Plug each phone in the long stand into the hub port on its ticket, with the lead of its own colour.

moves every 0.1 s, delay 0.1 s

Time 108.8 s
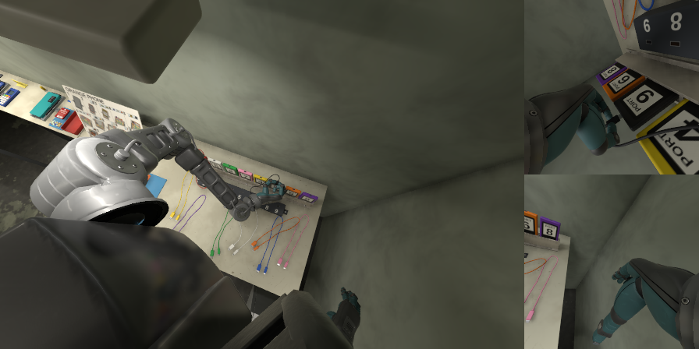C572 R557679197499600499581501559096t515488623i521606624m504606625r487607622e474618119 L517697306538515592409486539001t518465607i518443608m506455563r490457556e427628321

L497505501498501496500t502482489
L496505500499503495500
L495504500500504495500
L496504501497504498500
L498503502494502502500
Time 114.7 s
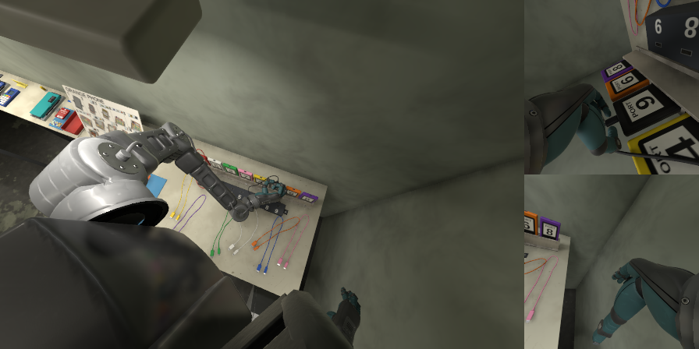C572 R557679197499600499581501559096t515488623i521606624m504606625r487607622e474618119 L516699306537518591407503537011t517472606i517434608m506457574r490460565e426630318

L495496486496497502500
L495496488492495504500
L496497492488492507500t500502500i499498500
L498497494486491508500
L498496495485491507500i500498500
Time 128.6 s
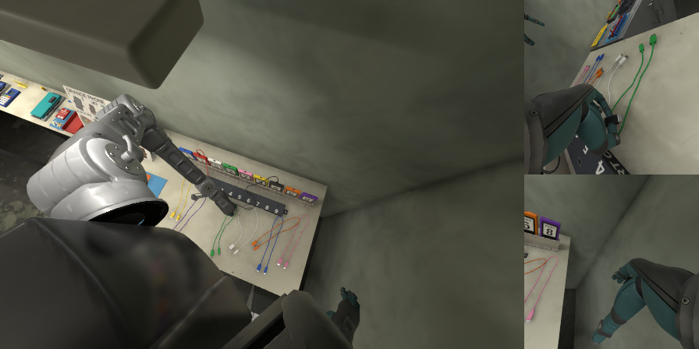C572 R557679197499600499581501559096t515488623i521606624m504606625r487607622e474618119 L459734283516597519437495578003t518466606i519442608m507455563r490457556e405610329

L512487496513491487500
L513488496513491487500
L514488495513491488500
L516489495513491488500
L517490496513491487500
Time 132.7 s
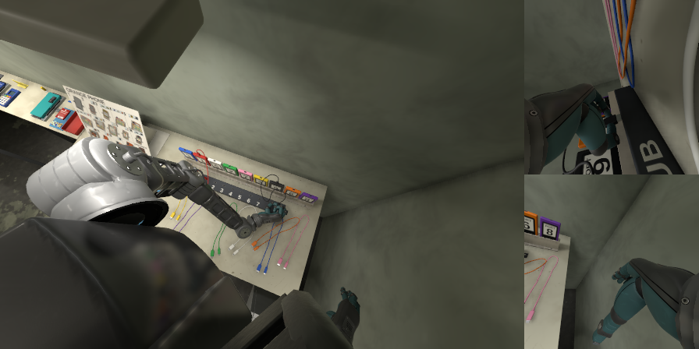C572 R557679197499600499581501559096t515488623i521606624m504606625r487607622e474618119 L521728287543532584410514541002t517466605i518442608m507455563r490457556e435644293

L501495499
L502494500
hold
hold
hold
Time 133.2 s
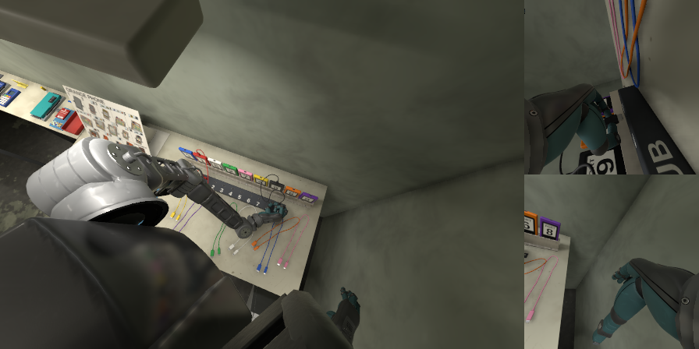C572 R557679197499600499581501559096t515488623i521606624m504606625r487607622e474618119 L522726286543532584410513541003t519466606i518442608m507455563r490457556e434643294

hold
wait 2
L500500500506502504500
L500501500511503508500
L500503500509502507500
L500504500504501503500
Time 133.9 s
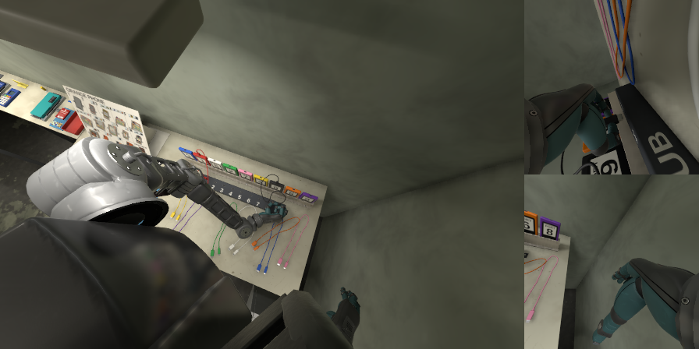C572 R557679197499600499581501559096t515488623i521606624m504606625r487607622e474618119 L522726286543526586410502544003t519466606i518442608m507455563r490457556e434643294

L499505500
L499505501e505500499
Le505500500
hold
L499501499t500486493i503516491
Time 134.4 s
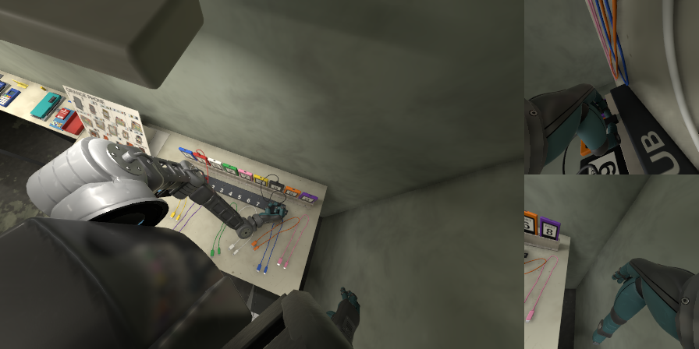C572 R557679197499600499581501559096t515488623i521606624m504606625r487607622e474618119 L522728287543526586410502544003t519466606i518442608m507455563r490457556e436644293

L498501499
L498501499
L498501499
hold
L498501500
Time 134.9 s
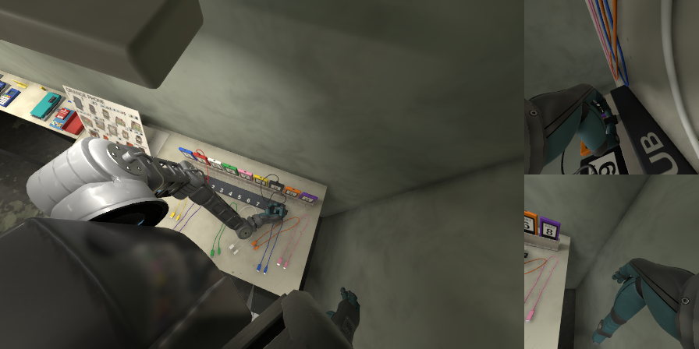C572 R557679197499600499581501559096t515488623i521606624m504606625r487607622e474618119 L521728286543526586410502544002t517466606i520442608m507455563r490457556e435644293

hold
hold
hold
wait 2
L498502500t502482490i503520486
L497505501499500500500t503479488i504522483
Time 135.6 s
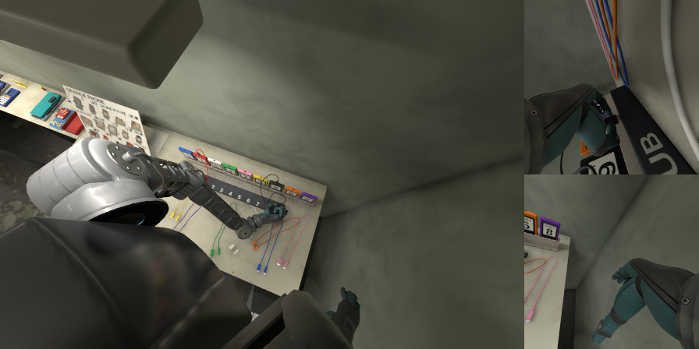C572 R557679197499600499581501559096t515488623i521606624m504606625r487607622e474618119 L521728286543526586410502544002t517466606i519442609m507455563r490457556e435644293

L495507501498499499500i504523483
L494507501497497499500
L494507501496495500500
L493508502496495500500
L492508502496497500500
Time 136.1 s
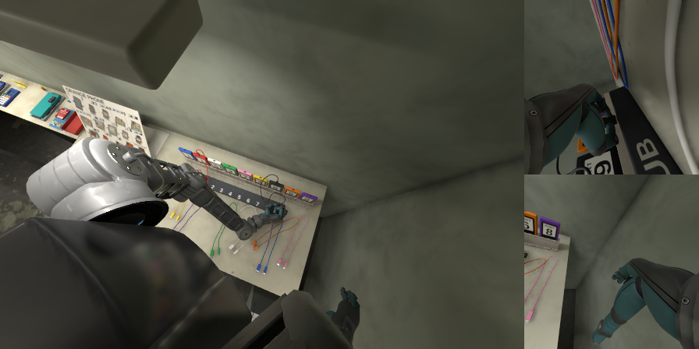C572 R557679197499600499581501559096t515488623i521606624m504606625r487607622e474618119 L521730286539530587408507539002t515465605i518441608m507455563r490457556e436644291

L492506501499501500500
L492505501502505501500
L493505501504507501500
L493506501503506501500
L493506501500502501500
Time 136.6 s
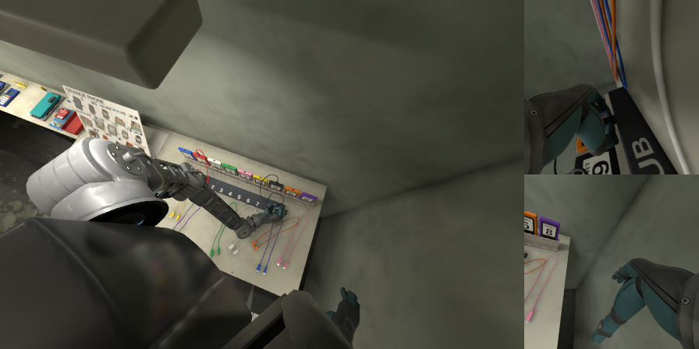C572 R557679197499600499581501559096t515488623i521606624m504606625r487607622e474618119 L521730286545528585411507545001t516465605i518441608m507455563r490457556e436644292

L493505501499498502500
L493505501500495501500
L493506500502495501500
L493506500502498501500
L493506501501501501500
